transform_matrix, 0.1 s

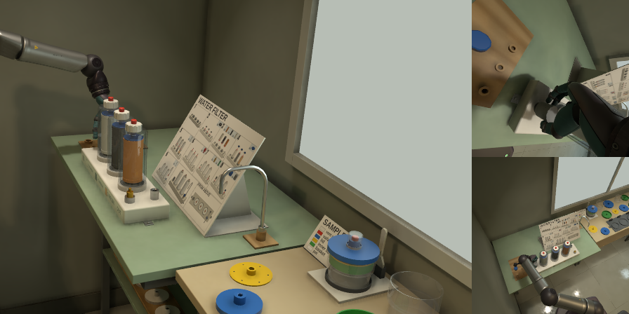R 598 203 87, -42 -32 -85, 89 -34 -31, 37, tips 14 20 124, 24 73 125, 6 71 124, -10 40 63, -22 39 57. Base. Camera 90 -1597 744, 46 82 -35, 89 -46 8
matrix: 0.189 0.890 -0.415 0.598 0.887 -0.336 -0.317 0.203 -0.422 -0.308 -0.852 0.087; gripper: 0.037; thumb: 0.014 0.020 0.124; index: 0.024 0.073 0.125; middle: 0.006 0.071 0.124; ring: -0.010 0.040 0.063; little: -0.022 0.039 0.057
base: 0.000 0.000 0.000

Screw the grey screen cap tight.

matrix: -0.280 0.938 -0.202 0.597 0.862 0.153 -0.484 0.203 -0.423 -0.309 -0.852 0.088; gripper: 0.053; thumb: 0.014 0.010 0.124; index: 0.024 0.083 0.126; middle: 0.006 0.082 0.125; little: -0.021 0.039 0.058
